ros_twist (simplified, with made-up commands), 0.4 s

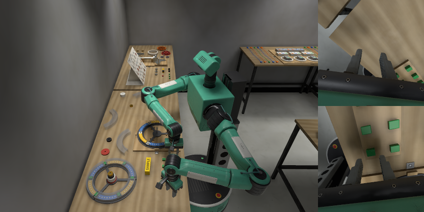R 339 247 70, 0 -1 -100, 98 -19 0, 37. L 420 539 129, 1 0 -100, 46 -89 0, 39. Base. Camera 577 1145 1104, -13 -80 -58, -99 17 -1

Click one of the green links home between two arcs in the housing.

right_twist: {linear: {x: 0.003, y: 0.006, z: -0.002}, angular: {x: -0.01, y: 0.00, z: 0.00}}
right_gripper: {position: 0.037}
left_twist: {linear: {x: 0.000, y: 0.000, z: 0.000}, angular: {x: 0.00, y: 0.00, z: 0.00}}
left_gripper: {position: 0.039}
cmd_vel: {linear: {x: 0.000, y: 0.000}, angular: {z: 0.000}}
